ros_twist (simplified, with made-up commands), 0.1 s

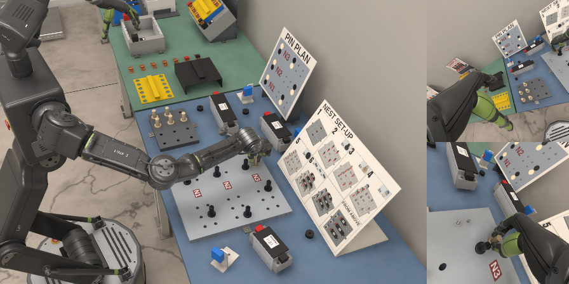R 640 -374 26, 0 0 -100, 88 47 0, 9, tips 15 35 125, 24 58 126, 7 58 126, -10 42 58, -22 42 52. L 360 35 434, 0 0 -100, -100 0 0, 96, tips 15 12 123, 21 -106 124, 4 -106 125, -13 -107 122, -28 -104 102. Base. Camera -74 -1247 1174, 38 62 -69, 85 -53 0

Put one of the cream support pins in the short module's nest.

right_twist: {linear: {x: 0.000, y: 0.000, z: 0.000}, angular: {x: 0.00, y: 0.00, z: 0.00}}
right_gripper: {position: 0.000}
right_thumb: {thumb_x: 0.000, thumb_y: 0.000, thumb_z: 0.000}
right_index: {index_x: 0.000, index_y: 0.000, index_z: 0.000}
right_middle: {middle_x: 0.000, middle_y: 0.000, middle_z: 0.000}
right_ring: {ring_x: 0.000, ring_y: 0.000, ring_z: 0.000}
right_little: {little_x: 0.000, little_y: 0.000, little_z: 0.000}
left_twist: {linear: {x: 0.000, y: 0.000, z: 0.000}, angular: {x: 0.00, y: 0.00, z: 0.00}}
left_gripper: {position: 0.096}
left_thumb: {thumb_x: 0.000, thumb_y: 0.000, thumb_z: 0.000}
left_index: {index_x: 0.000, index_y: 0.000, index_z: 0.000}
left_middle: {middle_x: 0.000, middle_y: 0.000, middle_z: 0.000}
left_ring: {ring_x: 0.000, ring_y: 0.000, ring_z: 0.000}
left_little: {little_x: 0.000, little_y: 0.000, little_z: 0.000}
cmd_vel: {linear: {x: 0.000, y: 0.000}, angular: {z: 0.00}}
